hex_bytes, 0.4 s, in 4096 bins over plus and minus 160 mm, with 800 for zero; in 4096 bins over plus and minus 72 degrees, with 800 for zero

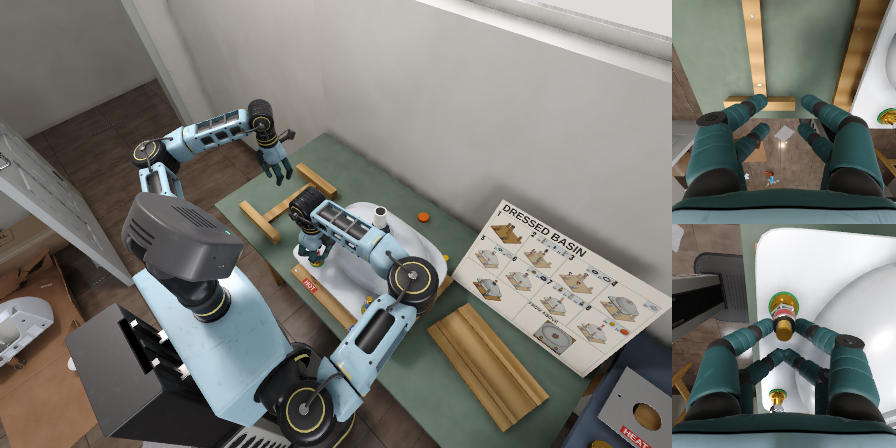R -109 825 494, 0 100 0, 68 -1 73, 18, tips 19 -17 130, 19 17 130, -19 4 127, -19 -6 128. L -239 761 750, 0 100 0, 68 0 -73, 34, tips 18 25 131, 19 -25 131, -19 -25 131, -19 24 131. Base. Camera 1013, -6 81 58, 100 7 0

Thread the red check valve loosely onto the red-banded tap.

8577588027FE7F6D59F957FF7F180380080080D80080E80D800800800800800800800800800B2E800800800800800800800800800800800800800800800
